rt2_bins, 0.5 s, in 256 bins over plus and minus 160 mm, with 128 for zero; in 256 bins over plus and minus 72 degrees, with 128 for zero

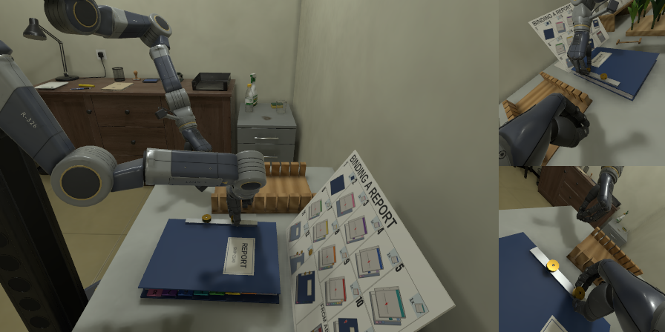R 509 -44 61, 0 0 -100, -15 99 0, 19, tips 14 29 124, 23 63 125, 6 63 125, -10 40 64, -21 39 58. L 370 144 98, -21 -21 -96, -85 52 7, 0, tips 15 -42 124, 22 -51 126, 4 -49 125, -12 -51 122, -28 -53 109. Base. Camera 519 -672 561, 4 88 -48, 100 -4 1

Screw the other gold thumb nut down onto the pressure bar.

0 128 128 128 128 128 39 247 128 131 127 128 126 128 128 125 126 128 128 124 128 129 126 128 128 128 128 128 128 254 128 128 128 128 128 128 128 128 128 128 128 128 128 128 128 128 128 128
